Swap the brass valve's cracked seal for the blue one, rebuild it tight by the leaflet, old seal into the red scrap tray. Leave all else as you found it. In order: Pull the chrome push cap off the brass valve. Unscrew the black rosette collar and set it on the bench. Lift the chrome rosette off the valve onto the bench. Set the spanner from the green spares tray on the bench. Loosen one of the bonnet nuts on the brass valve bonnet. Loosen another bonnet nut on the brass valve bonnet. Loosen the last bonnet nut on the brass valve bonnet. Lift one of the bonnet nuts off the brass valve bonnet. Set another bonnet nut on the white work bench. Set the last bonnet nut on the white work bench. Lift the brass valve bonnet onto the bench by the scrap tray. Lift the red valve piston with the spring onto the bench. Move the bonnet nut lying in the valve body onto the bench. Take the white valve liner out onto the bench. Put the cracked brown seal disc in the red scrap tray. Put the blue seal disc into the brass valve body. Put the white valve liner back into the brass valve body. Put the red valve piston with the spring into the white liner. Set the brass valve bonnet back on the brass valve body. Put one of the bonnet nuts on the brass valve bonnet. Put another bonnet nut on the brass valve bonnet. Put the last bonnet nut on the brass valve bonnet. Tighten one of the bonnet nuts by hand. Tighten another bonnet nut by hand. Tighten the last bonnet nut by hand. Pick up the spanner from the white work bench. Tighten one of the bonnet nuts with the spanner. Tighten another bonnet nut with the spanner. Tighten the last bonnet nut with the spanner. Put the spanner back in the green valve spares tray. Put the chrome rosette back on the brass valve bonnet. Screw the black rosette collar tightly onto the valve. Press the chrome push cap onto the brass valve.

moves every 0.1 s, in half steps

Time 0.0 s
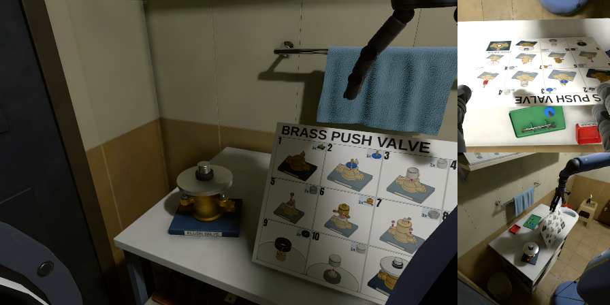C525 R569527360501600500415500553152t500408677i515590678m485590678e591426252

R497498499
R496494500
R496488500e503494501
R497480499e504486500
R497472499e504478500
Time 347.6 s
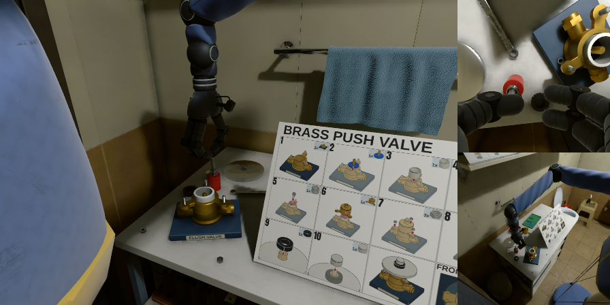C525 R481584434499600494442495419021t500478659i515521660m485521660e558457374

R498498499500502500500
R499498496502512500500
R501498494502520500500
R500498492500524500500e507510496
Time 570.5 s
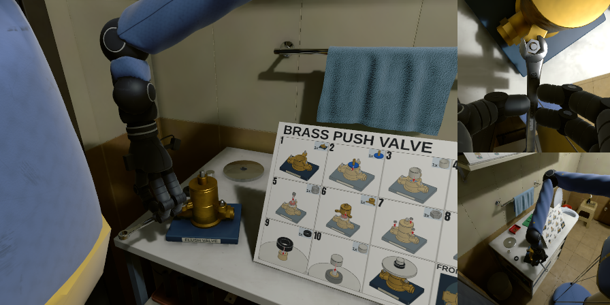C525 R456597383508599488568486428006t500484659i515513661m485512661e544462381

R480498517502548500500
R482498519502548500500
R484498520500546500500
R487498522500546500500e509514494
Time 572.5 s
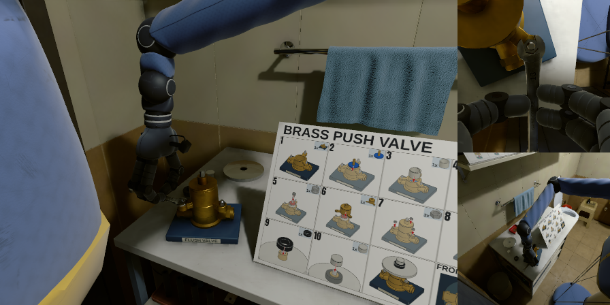C525 R452597402491599490448486416006t500485659i515512661m485514661e555477373

hold
Rm500488492
hold
R500496502502502500500
R501496506502508500500
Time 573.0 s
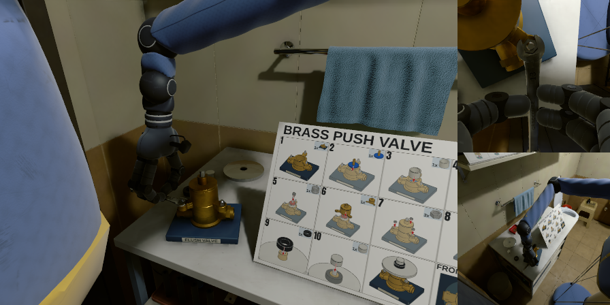C525 R452597402490599490446487417006t500485659i515512661m485514661e556477373

R504496509500516500500
R505496511500520500500
R507498511500518498500i500492496m500487492
R504498507500512498500
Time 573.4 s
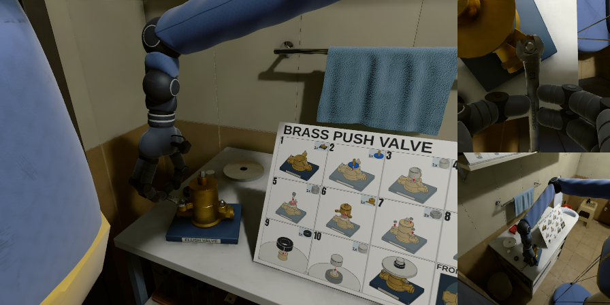C525 R453597403489599491437486424006t500485659i515513661m485515661e557478372

hold
hold
R498496499502490500500
R494496493502480500500
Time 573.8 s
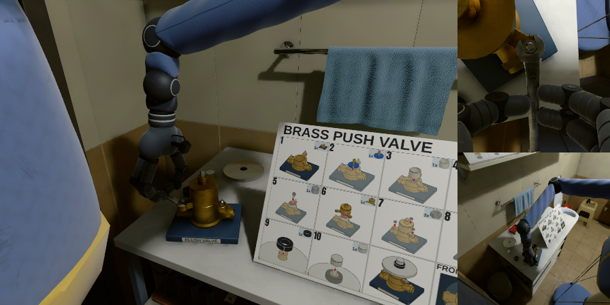C525 R453597404489599491438486423006t500485659i515513661m485514661e557478372

R495498495500486500500
R496498499
R492498500500498500500
R490496500
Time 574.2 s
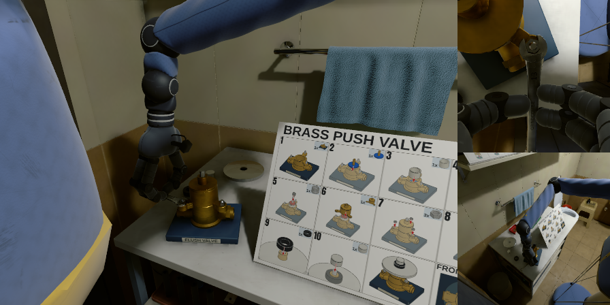C525 R453597403490599490443486419006t500485659i515513661m485513661e556478372

R486496501
R484496504
R483496504
R482496502
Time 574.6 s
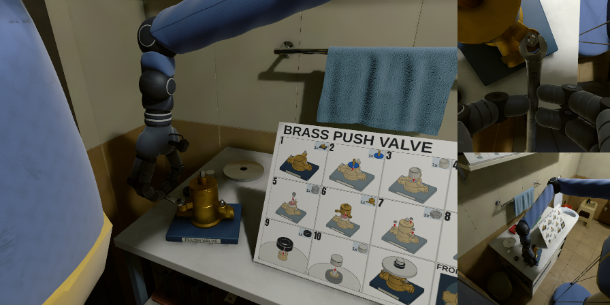C525 R451596404490599490443486419006t500485659i515513661m485513661e554478373

R486496501
hold
hold
hold
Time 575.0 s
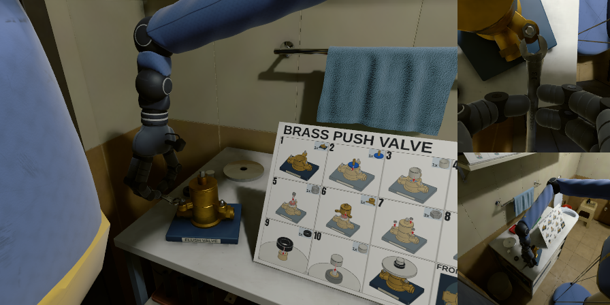C525 R449596404490599491443486419006t500485659i515513661m485513661e553478374

hold
R494492499t500509495m500489493
R492486502t500507496i500493496m500490494
R497474503i500494497m500491495
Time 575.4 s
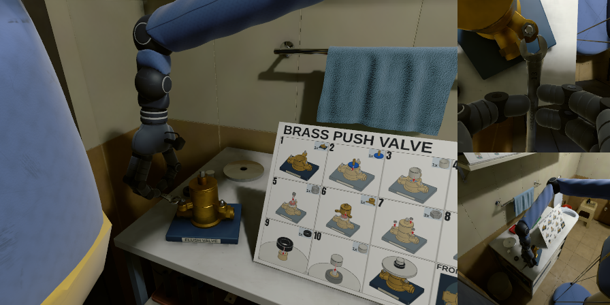C525 R449595404490599491443486419006t500485659i515513661m485513661e553477374

R503462503t500506497i500495497m500492495e507472502
R511456510t500505497e506448507
R516454517500502500500e504432509
R519452520e509440504
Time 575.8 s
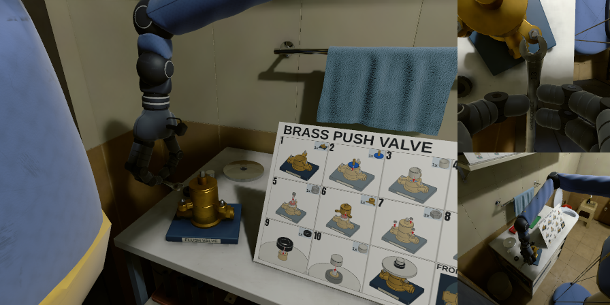C525 R452587407490599491443487419006t500484659i515512661m485513660e555467375

R522450521i500496498m500493496
R529456526t500505497
R535464533m500494496
R545484542500502498500
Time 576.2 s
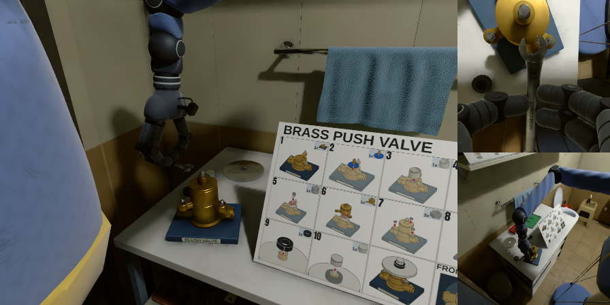C525 R458578413490599491442487419006t500484659i515512661m485512660e559459374

R551502547
R545526542500502500500
R537546534
R529556526
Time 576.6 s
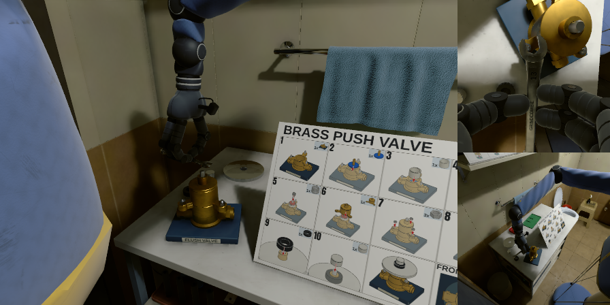C525 R469583422490599490441486420006t500484659i515512661m485512660e561461372

R524552521e498524499
R518538514
R511522510502502500500
R503510503
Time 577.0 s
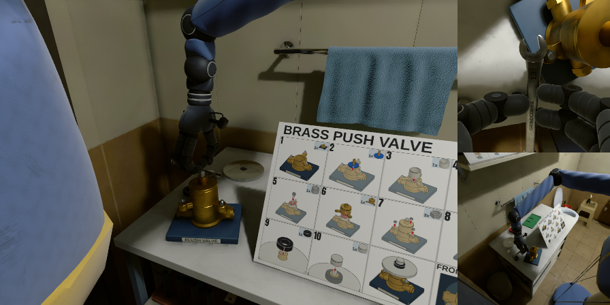C525 R473592426489599490441486421006t500484659i515512661m485512660e561465372

R500502502
hold
R498498499
hold
hold
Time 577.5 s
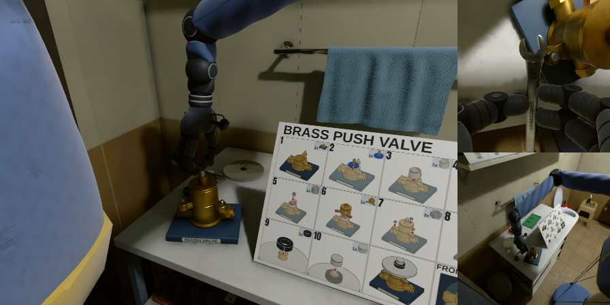C525 R473593426490599491441486421006t500484659i515512661m485512660e561465372

R489498497501500498500
R478498495503502495500
R465496492507502494500
R458496490509502494500
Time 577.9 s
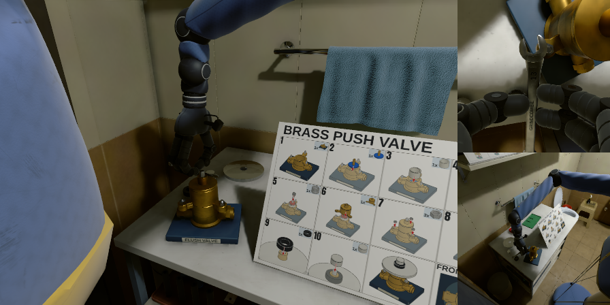C525 R470593426492599494440490421006t500484659i515512661m485512660e558465374

R460500489507502494500
R469504491505502495500
R483508496503502495500m500495497
R493510498
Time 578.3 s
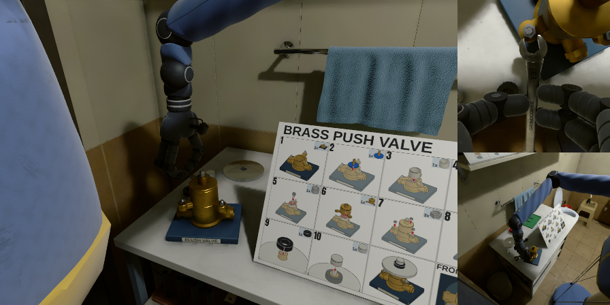C525 R463594424496600498438496422006t500484659i515512661m485512660e553467376

R498510499
R498506499
R498504499
R498502499
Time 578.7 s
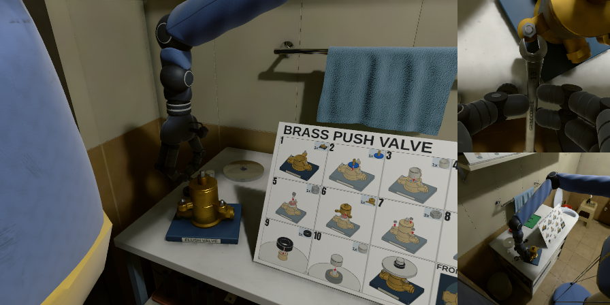C525 R463596424496600498438496422006t500484659i515512661m485512660e553468376

R500500498
hold
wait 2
R500498500
R502498500
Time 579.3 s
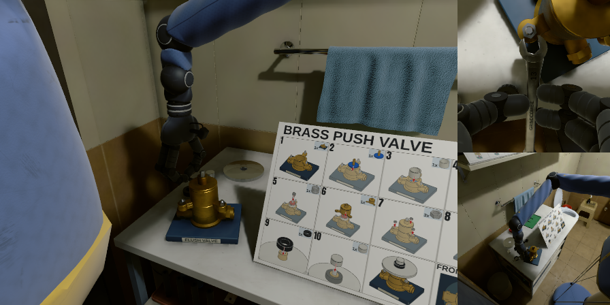C525 R464597424496600498438496422006t500484659i515512661m485512660e553468376

R502498500
R501498498
R501498498
R501498498
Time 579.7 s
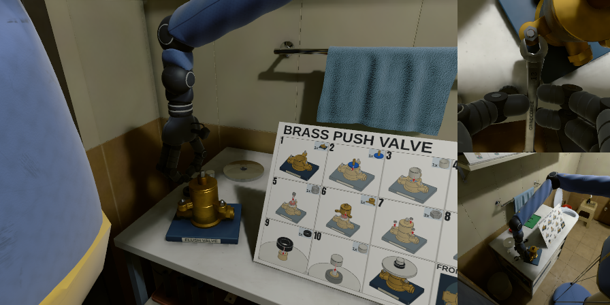C525 R465597424496600498438496422006t500484659i515513661m485512660e554468376

hold
R500498498
hold
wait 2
R501498498t500508495i500494497m500493497
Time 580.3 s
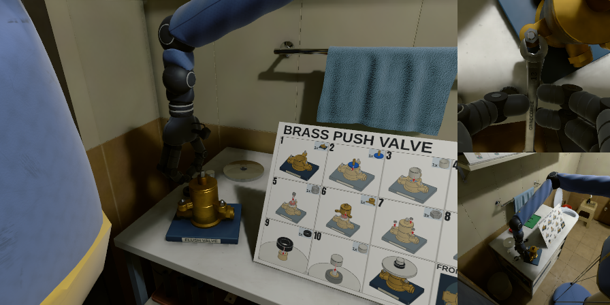C525 R465597424496600497438496422006t500484659i515513661m485512660e554468376

R505498497t500511494i500492496m500491496
R507498496t500511493i500492495
R507496496
R505496495i500491495
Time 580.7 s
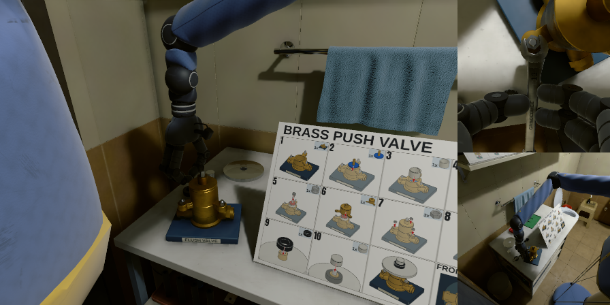C525 R467597423496600498438496422006t500484659i515513661m485512660e556468375

R503496497500502502500
R505498503500512500500
R508498508500524500500
R511498512500534500500e509508494
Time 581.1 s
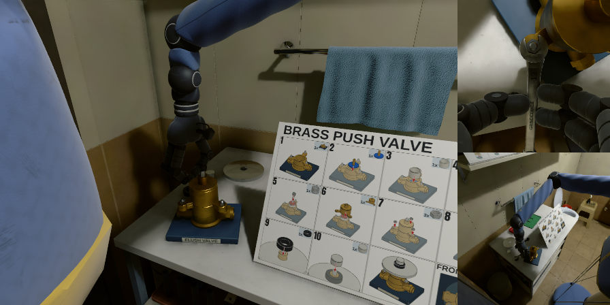C525 R468597424495600498430495428006t500484659i515513661m485512660e557469373

R516498515500542500500
R518496514502546500500
R520496514502548500500
R521498511500548498500
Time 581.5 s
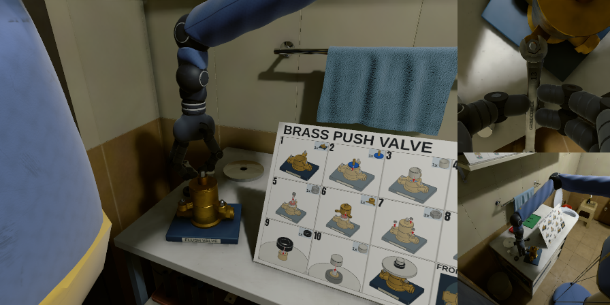C525 R472597428495600500411495456006t500484659i515513661m485512660e561472371

R523498509500548498500
R522498505502546500500
R523496503502546500500
R523496501500546500500e516510488
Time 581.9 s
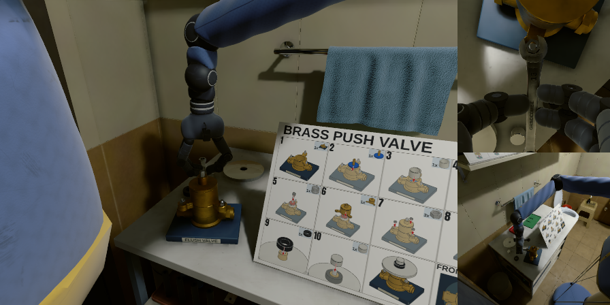C525 R478596430495600502401495490006t500484659i515512661m485512660e565475368

R524498498500548500500
R524498496500548498500
R523498494500546498500
R522498490500546498500
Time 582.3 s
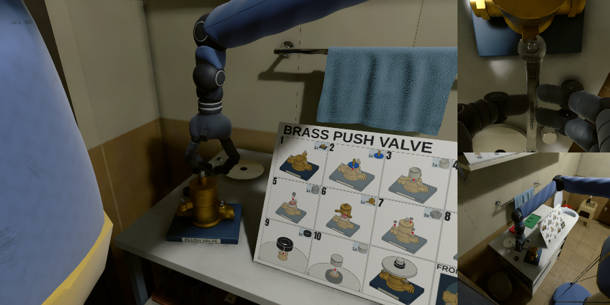C525 R483597430496600503403495525006t500484659i515512661m485513661e568478365

R524496488500548500500e518492489
R523496486502548500500e517476494
R523494484501548498500e516490490
R517496484500540498500e514504488
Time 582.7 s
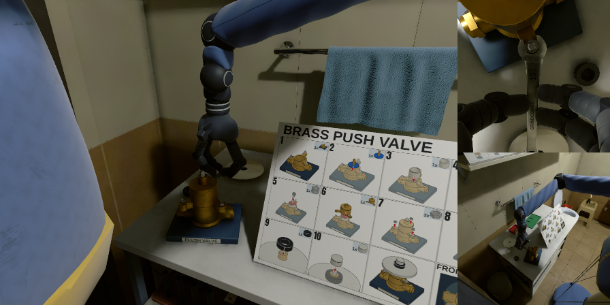C525 R489596428498600505418495558006t500484659i515512661m485513661e572476362

R511498487498530500500
R505498488498518500500
hold
hold
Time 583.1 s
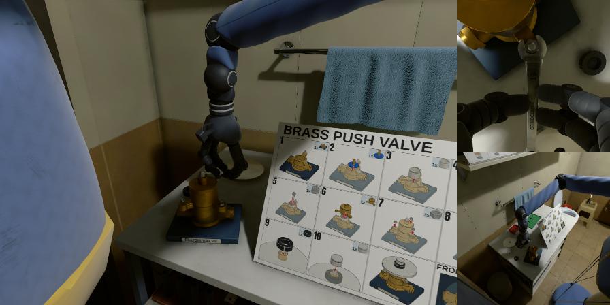C525 R491597427498600505428495569006t500484659i515512661m485513661e574477360

hold
R502496491500510498500
R505496488500522498500e505504495
R510498483500532500500e508482498
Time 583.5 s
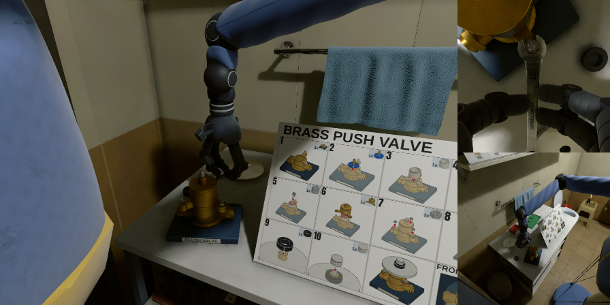C525 R491597426499600505433496575006t500484659i515512661m485513661e575477360

R511498479500538500500e510476498
R510496481500534500500e511492493
R506496484500526500500
R503496487500516500500
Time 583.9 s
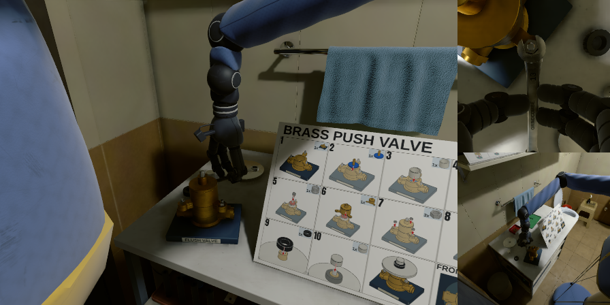C525 R494597423500600506453495588006t500485659i515513661m485514661e577474359

hold
hold
hold
R500496490498512499500
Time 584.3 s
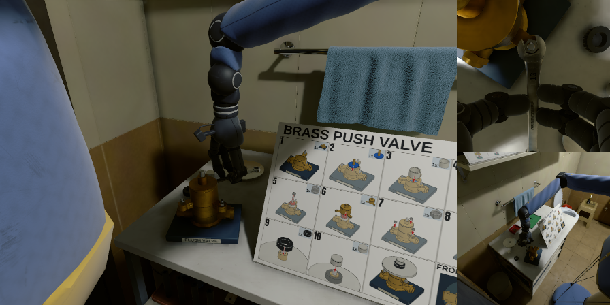C525 R494597423500600506456495590006t500485659i515513661m485514661e577475358

R504496483498526499500
R503496479500530500500
R503496479500528500500e505494497
R500498484498518500500e502486501
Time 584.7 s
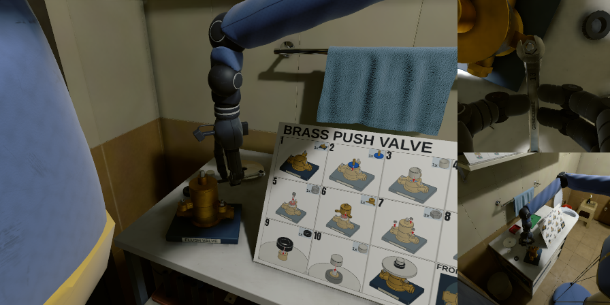C525 R496597420501600506475495597006t500485659i515513661m485515661e579475357

R499496488498508500500m500488493
R498496492
hold
R497496495500498500500i500492496
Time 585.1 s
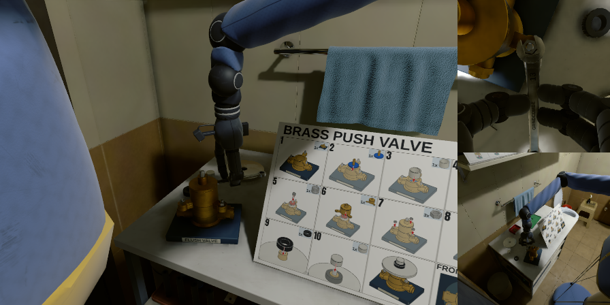C525 R496597420501600505476495597006t500485659i515513661m485515661e579474358

R496496499500488500500
R493496504500480500500
R495496505500484500500
R499498502
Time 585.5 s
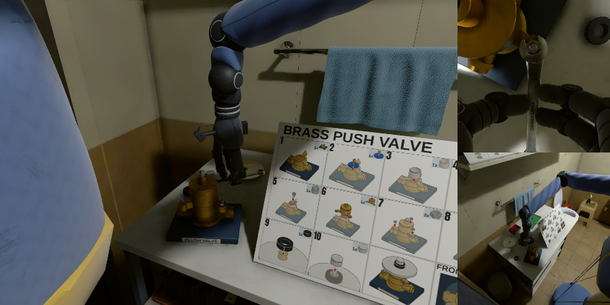C525 R495596421500600505466495594006t500485659i515513661m485513661e578473358

R502498501
R505498503
R505496505
R506496507
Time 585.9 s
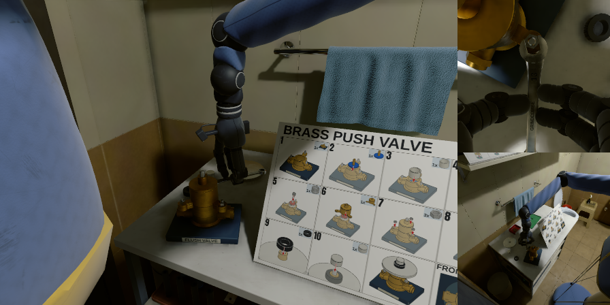C525 R497596422500600505466495594006t500485659i515513661m485513661e579473358

R508496506
R507496504
R502496501
R498496500
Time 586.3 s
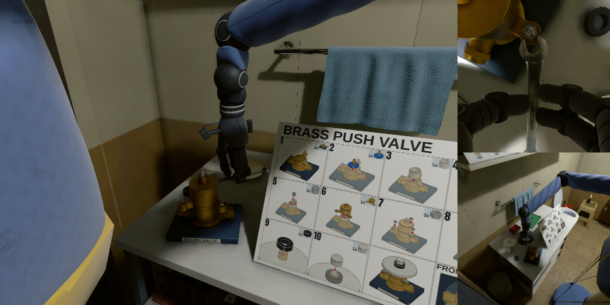C525 R498596423500600505466495594006t500485659i515513661m485513661e579473357

hold
R498496499500500498500
hold
hold
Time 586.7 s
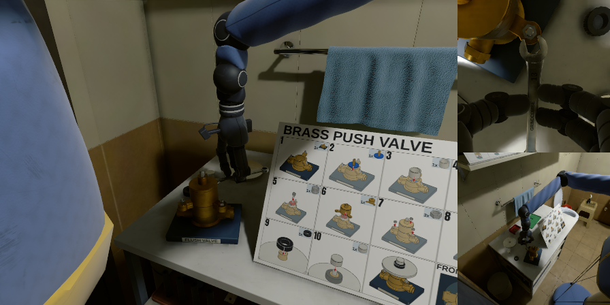C525 R498596423501600505466495594006t500485659i515513661m485513661e579473358

R498490500m500491495
R501484504t500508494i500493497m500492496
R505478503i500494497
R511478502t500507495i500495497m500493496
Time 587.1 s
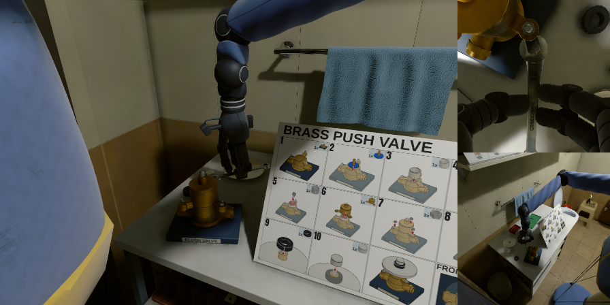C525 R499593423501600505466495594006t500485659i515513661m485513661e579471358

R519486503t500506495
R528498505t500506496i500495498m500494497e512494491
R535504508i500496498e514496488
R540506511t500506496e515500486
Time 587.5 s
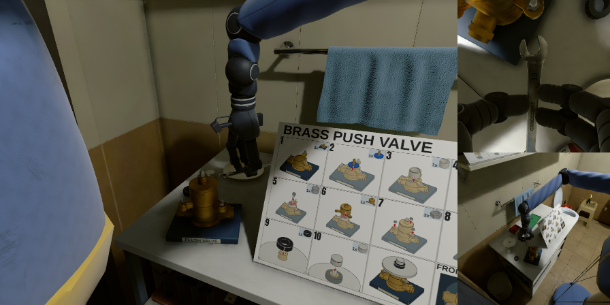C525 R506593425501600505466496594006t500485659i515513661m485513661e582469355

R548508511e520504481
R556510511500500500500e520504481
R559510512
R559510514t500505497
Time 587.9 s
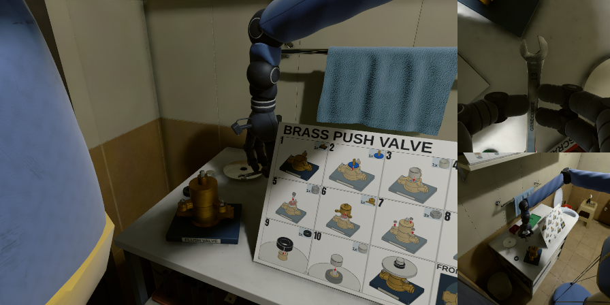C525 R519596428501600505466496594006t500485659i515513661m485513661e587469351

R557510513
R560508510502506500500
R571508503504520501500e532508463
R581508495508534500500e541510451
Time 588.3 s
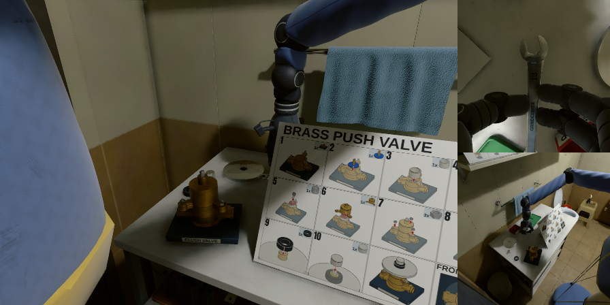C525 R534599430501600506476494597006t500485659i515513661m485513661e592470345

R585508487511544501500e547514441
R587510485511548501500e545516440
R583508488510544500500
R579506495508536498500
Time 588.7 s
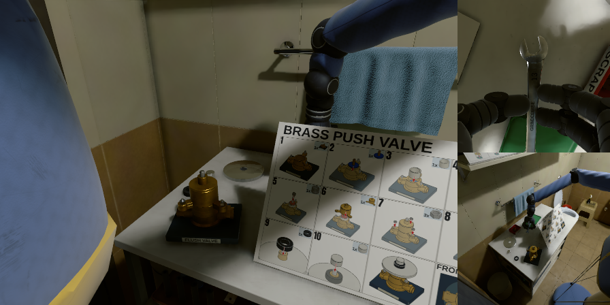C525 R554601428503599513509487599006t500485659i515513661m485513661e602473332

R574506498506526499500
R570506501504516499500
R565506503504510499500e512498483
R563504503502510500500e511496485
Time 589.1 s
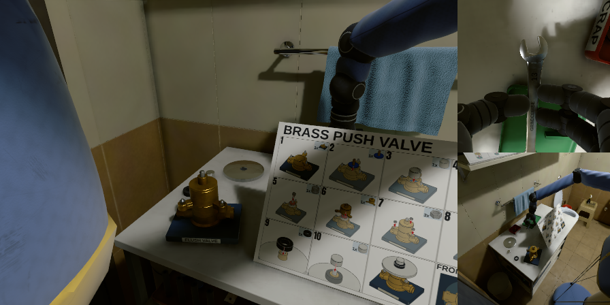C525 R569604428505599515521485597006t500485659i515513661m485513661e606474326

R561502506502508500500
R557502505501508498500
R554502503503508497500
R552504504504508499500
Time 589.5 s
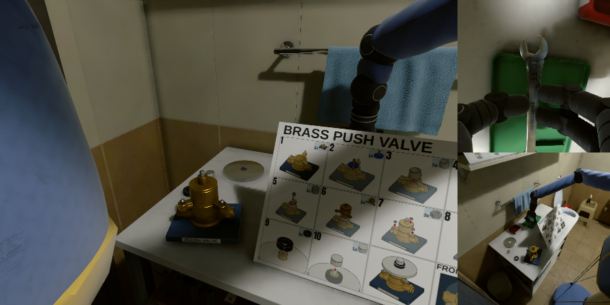C525 R583605429507599516527483595006t500485659i515513661m485513661e608474322

R546502503502506500500
R538500505501506498500
R534498504
R534500504502504500500e499500502
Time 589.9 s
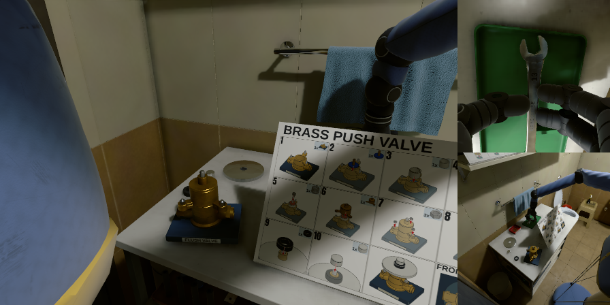C525 R592606431507598516531482594006t500485659i515513661m485513661e609475320

R532500503502506500500
R531500501
R527500500501504498500
R523498501
